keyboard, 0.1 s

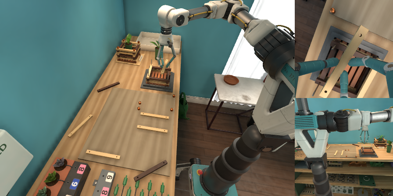R 121 555 837, 5 100 -3, -96 5 28, 19, tips 0 -17 200, 13 8 199, -13 8 199. Base. Camera 721, 2 71 70, 100 -3 0

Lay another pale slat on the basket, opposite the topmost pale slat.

> d5 f1 w8 q2 x15
